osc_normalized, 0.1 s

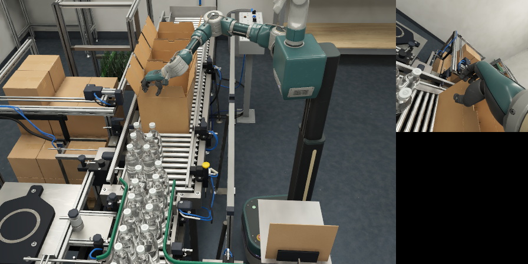R 665 -171 355, 19 -16 -97, 90 -36 24, 43, tips 15 18 124, 21 76 125, 4 76 125, -13 77 121, -28 79 110. Base. Camera 522 1422 1436, -3 -76 -65, -100 7 -3

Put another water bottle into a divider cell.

[-0.005, 0.062, -0.039, -0.020, 0.041, 0.104, 0.10, 0.000, 0.000, 0.000, 0.000, 0.000, 0.000, 0.000, 0.000, 0.000, 0.000, 0.000, 0.000, 0.000, 0.000, 0.000, 0.000, 0.000, 0.000]
